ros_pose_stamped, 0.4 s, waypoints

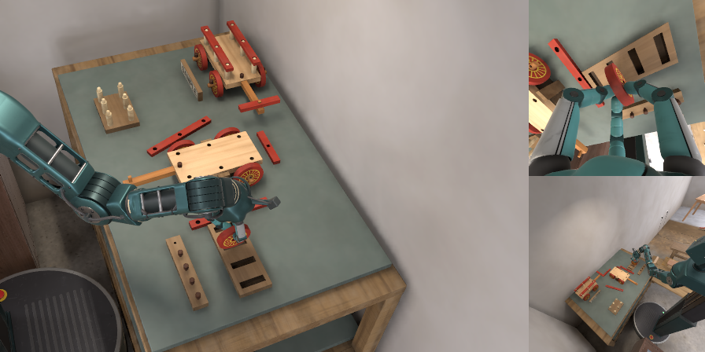R 541 -247 927, 11 9 -99, -83 -54 -14, 13, tips 0 -12 149, 18 10 152, -10 6 149. Base. Camera 235 -985 2040, 29 58 -76, 92 -37 7
pose: {position: {x: 0.5409, y: -0.2467, z: 0.9267}, orientation: {x: -0.876, y: 0.477, z: -0.025, w: 0.065}}
gripper: {position: 0.0128}
thumb: {thumb_x: 0.0000, thumb_y: -0.0122, thumb_z: 0.1491}
index: {index_x: 0.0181, index_y: 0.0104, index_z: 0.1523}
middle: {middle_x: -0.0096, middle_y: 0.0055, middle_z: 0.1493}
base: {forward: 0.0000, left: 0.0000, turn_left: 0.000}

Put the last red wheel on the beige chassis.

pose: {position: {x: 0.5288, y: -0.1323, z: 0.9199}, orientation: {x: -0.879, y: 0.474, z: 0.013, w: 0.043}}
gripper: {position: 0.0000}
thumb: {thumb_x: 0.0000, thumb_y: -0.0093, thumb_z: 0.1482}
index: {index_x: 0.0037, index_y: 0.0022, index_z: 0.1451}
middle: {middle_x: -0.0026, middle_y: 0.0015, middle_z: 0.1453}
base: {forward: -0.0002, left: 0.0000, turn_left: 0.000}
